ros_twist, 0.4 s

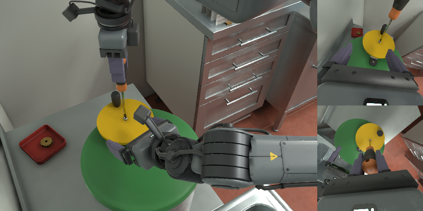R 356 33 455, 0 -1 -100, -67 -74 0, 33. L 398 126 353, 2 -86 -52, -100 -3 1, 94. Base. Camera 619 501 920, -42 -53 -74, -78 62 0

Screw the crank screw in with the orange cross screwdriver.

right_twist: {linear: {x: 0.003, y: 0.000, z: 0.000}, angular: {x: 0.00, y: 0.02, z: 2.23}}
right_gripper: {position: 0.001}
left_twist: {linear: {x: 0.000, y: 0.000, z: 0.000}, angular: {x: 0.00, y: 0.00, z: 0.00}}
left_gripper: {position: 0.094}
cmd_vel: {linear: {x: 0.000, y: 0.000}, angular: {z: 0.000}}
